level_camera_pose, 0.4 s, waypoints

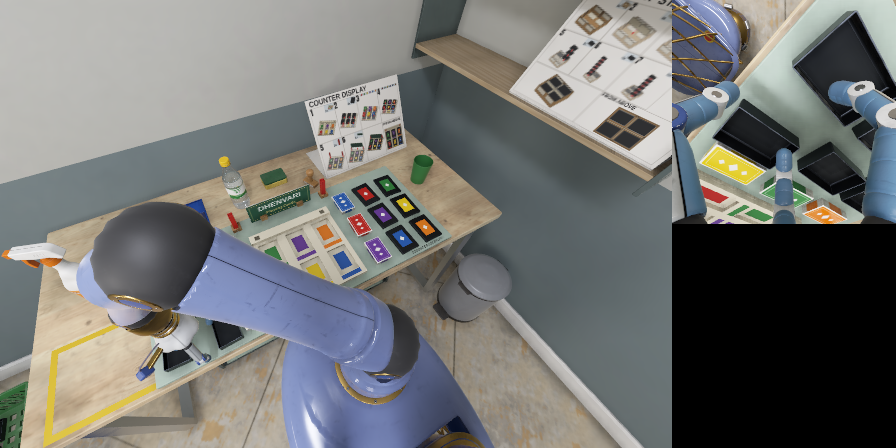R -351 717 159, 2 100 -1, -68 2 73, 86, tips 0 -51 146, 44 26 146, -44 26 146. Base. Camera 780, 0 81 59, 100 0 0
R412679290502600499432502573086t500500500i500500500m500500500 B500500500

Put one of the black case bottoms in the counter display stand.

R399680285501600499459502591086
